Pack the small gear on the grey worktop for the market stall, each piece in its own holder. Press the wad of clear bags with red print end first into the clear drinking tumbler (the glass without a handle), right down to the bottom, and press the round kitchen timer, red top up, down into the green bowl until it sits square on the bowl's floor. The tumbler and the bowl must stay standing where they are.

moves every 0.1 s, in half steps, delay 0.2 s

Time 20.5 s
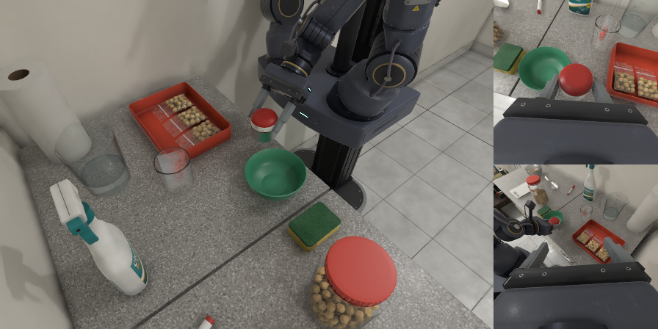C550 R481563441492558419400498509110e555528524 L504618373449563441425500566061e570513394

L519502430
L515500446
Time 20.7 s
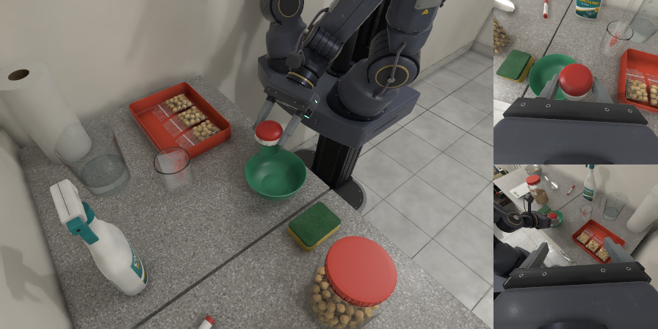C550 R481563441492558419400498509110e555528524 L507619362449563441424500566061e574513389

L509500464
L505498481
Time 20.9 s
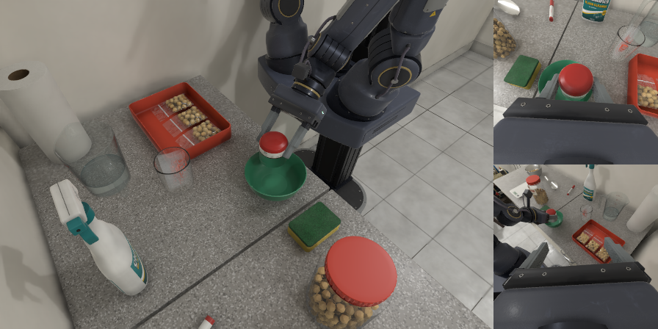C550 R481563441492558419400498509110e555528524 L509619353449563441424500566061e578514385

hold
hold
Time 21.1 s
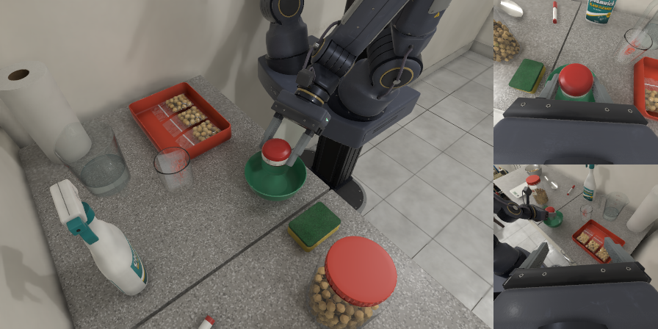C550 R481563441492558419400498509110e555528524 L510619350449563441424500566061e578514385

hold
hold
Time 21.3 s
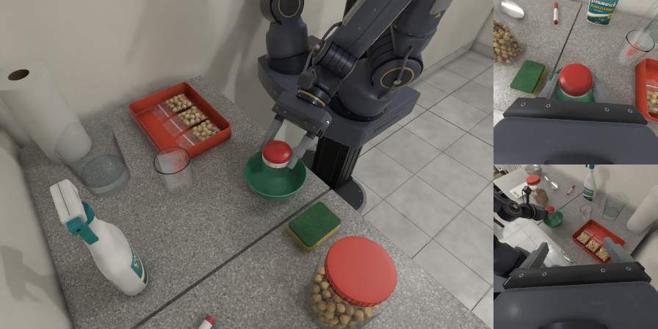C550 R481563441492558419400498509110e555528524 L510619349449563441424500565061e578514385

hold
L498500501
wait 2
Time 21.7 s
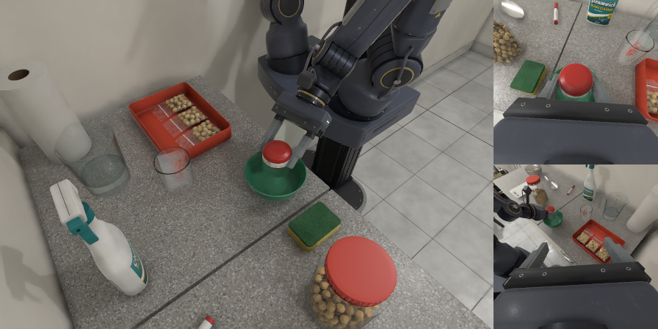C550 R481563441492558419400498509110e555528524 L510619349449563441424500565061e578514385

hold
L501516502e467502505
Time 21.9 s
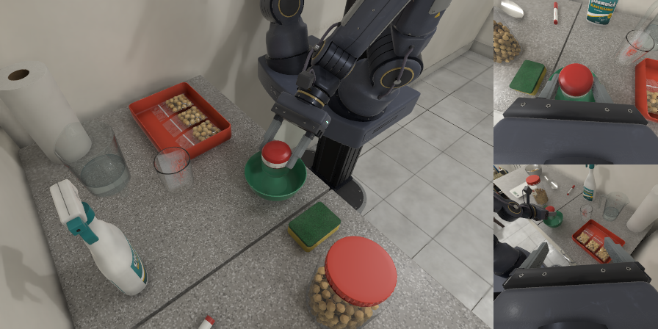C550 R481563441492558419400498509110e555528524 L509619349449563441424500565061e578514385

L501536502
L501552502
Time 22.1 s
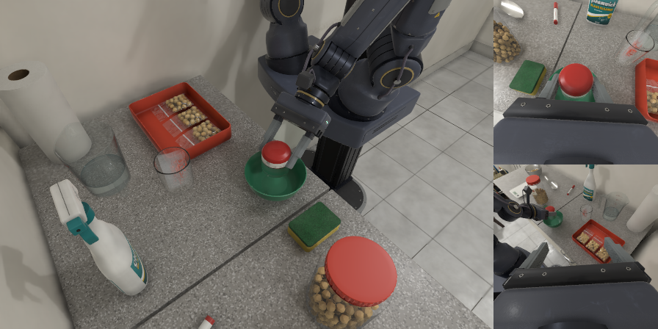C550 R481563441491558419400498509110e555528524 L509619349449563441424500565061e578514385

L502558499
L503548501
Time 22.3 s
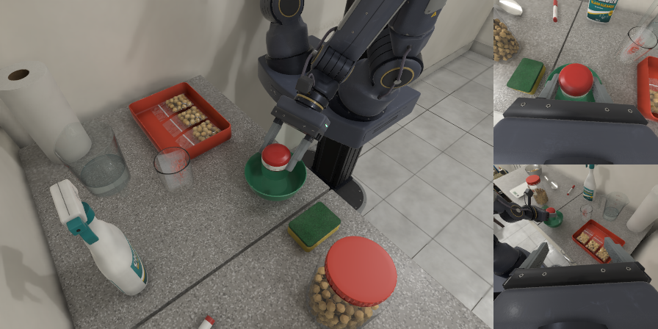C550 R481563441491558419400498509110e555528524 L509623350449563441424500565061e571515385

L501530502
L501520502
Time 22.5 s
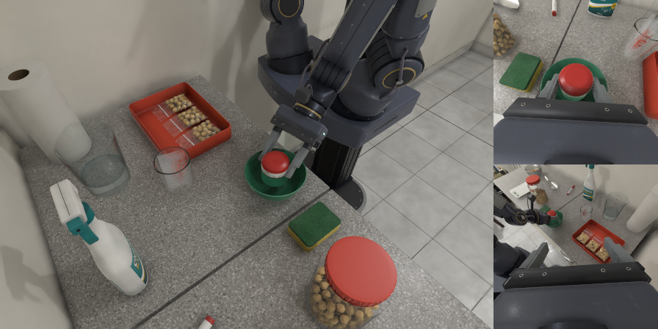C550 R481563441491558419400498509110e555528524 L509629349449563441424500565061e561517383

L501516502
L503510501
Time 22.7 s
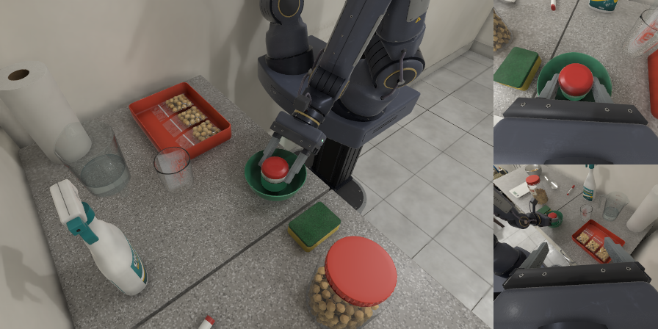C550 R481563441491558419400498509110e555528524 L509633350449563441424500565061e554520380

hold
hold
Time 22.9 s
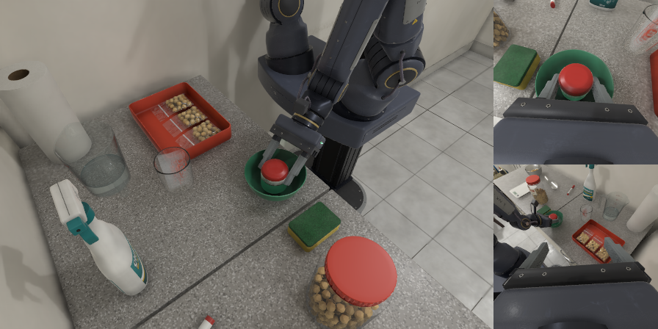C550 R481563441491558419400498509110e555528524 L509635350449562441424500565061e552521380

L503506501503500497513
L503504501
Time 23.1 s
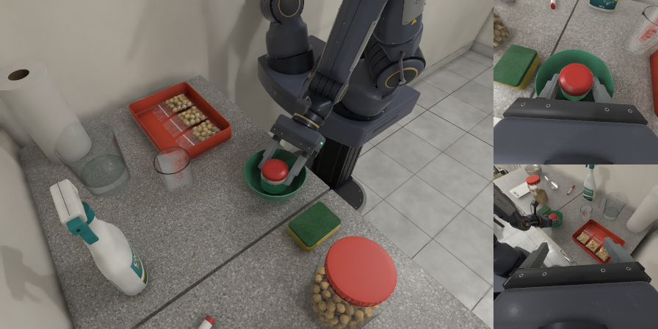C550 R481563441491558419400498509110e555528524 L509635350449562441424500565061e552521380

L503502501502500499500
hold
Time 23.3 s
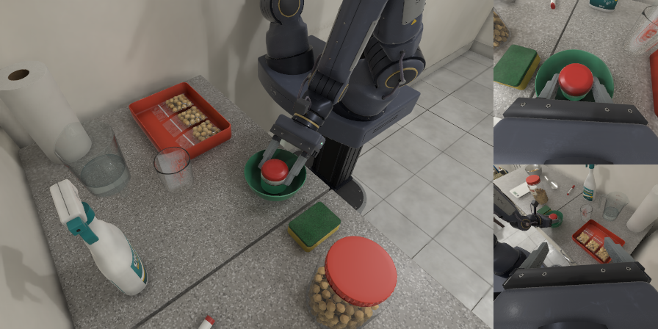C550 R481563441491558419400498509110e555528524 L509635350449563441424500565062e552521380

hold
L503494501
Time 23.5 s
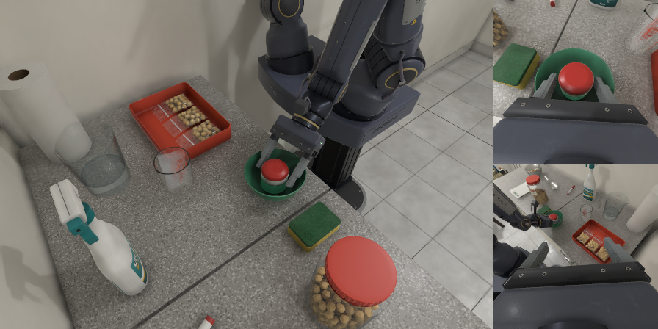C550 R481563441492558419400498509110e555528524 L509635350449563441424500565074e552521380

L503480503
L507462506
